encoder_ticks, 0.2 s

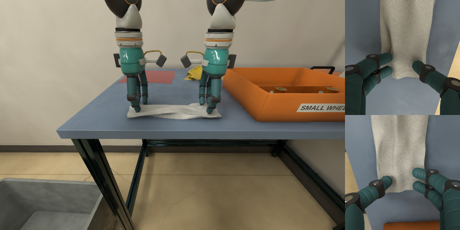R joints 93 40 -88 77 95 -75 56, 530 -103 28, 1 0 -100, 100 -1 1, 30, tips 0 -24 145, 12 23 146, -12 23 146. L joints 108 35 -114 74 -63 60 -131, 536 98 29, 0 0 -100, -100 0 0, 30, tips 0 24 146, 12 -23 147, -12 -23 147. Torso joints 482. Base. Head 0 32. Camera 198 0 199, 85 0 -53, 0 -100 0
3109,2503,1046,2928,3128,1198,2686,30,0,-24,145,12,23,146,-12,23,146,3282,2451,750,2895,1331,2726,562,30,0,24,146,12,-23,147,-12,-23,147,482,0,0,2048,2047,2413

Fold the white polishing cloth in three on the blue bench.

3107,2501,1046,2924,3127,1199,2684,30,0,-24,145,12,23,146,-12,23,146,3280,2450,749,2894,1330,2725,562,30,0,24,146,12,-24,147,-12,-24,147,482,0,0,2048,2049,2413
